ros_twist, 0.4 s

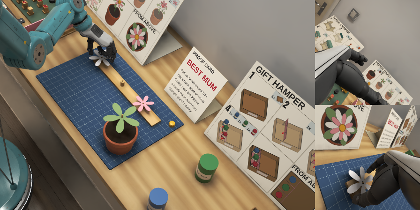R 457 -290 48, 0 -3 -100, 25 -97 3, 42, tips 15 7 125, 15 86 125, 6 43 74. L 390 87 330, 46 -88 -7, -88 -47 3, 96, tips 15 12 123, 21 -106 124, 4 -106 125. Base. Camera -406 -970 1236, 55 27 -79, 58 -80 12

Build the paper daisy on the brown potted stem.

right_twist: {linear: {x: 0.001, y: -0.001, z: -0.009}, angular: {x: 0.00, y: 0.00, z: 0.00}}
right_gripper: {position: 0.032}
right_thumb: {thumb_x: 0.000, thumb_y: 0.021, thumb_z: 0.001}
right_index: {index_x: 0.000, index_y: -0.023, index_z: 0.000}
right_middle: {middle_x: 0.000, middle_y: 0.000, middle_z: 0.000}
left_twist: {linear: {x: 0.000, y: 0.000, z: 0.000}, angular: {x: 0.00, y: 0.00, z: 0.00}}
left_gripper: {position: 0.096}
left_thumb: {thumb_x: 0.000, thumb_y: 0.000, thumb_z: 0.000}
left_index: {index_x: 0.000, index_y: 0.000, index_z: 0.000}
left_middle: {middle_x: 0.000, middle_y: 0.000, middle_z: 0.000}
cmd_vel: {linear: {x: 0.000, y: 0.000}, angular: {z: 0.000}}
